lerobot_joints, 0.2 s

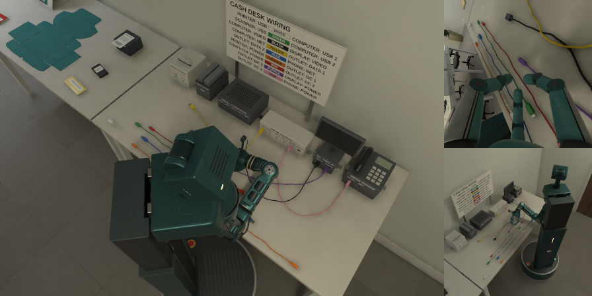R joints -45 7 106 91 -98 113, 137 365 84, -60 44 -67, 54 -40 -74, 25, tips 0 -21 153, 17 10 152, -18 10 153. Torso joints 595. Base. Camera 83 -327 1292, 4 53 -85, 99 -12 -3
{"j1.pos": -45.2, "j2.pos": 7.0, "j3.pos": 106.3, "j4.pos": 91.4, "j5.pos": -98.4, "j6.pos": 113.2, "grip.pos": 17, "thumb_x.pos": 0.0, "thumb_y.pos": -20.9, "thumb_z.pos": 152.9, "index_x.pos": 17.5, "index_y.pos": 10.1, "index_z.pos": 152.5, "middle_x.pos": -17.9, "middle_y.pos": 10.3, "middle_z.pos": 152.8, "t1.pos": 594.6, "forward.pos": 0.0, "left.pos": 0.0, "turn_left.pos": 0.0}

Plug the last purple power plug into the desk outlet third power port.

{"j1.pos": -48.9, "j2.pos": 7.0, "j3.pos": 104.1, "j4.pos": 89.8, "j5.pos": -95.3, "j6.pos": 111.0, "grip.pos": 16, "thumb_x.pos": 0.0, "thumb_y.pos": -21.0, "thumb_z.pos": 152.9, "index_x.pos": 17.6, "index_y.pos": 10.0, "index_z.pos": 152.4, "middle_x.pos": -18.1, "middle_y.pos": 10.3, "middle_z.pos": 152.7, "t1.pos": 594.6, "forward.pos": 0.2, "left.pos": 0.0, "turn_left.pos": 0.0}
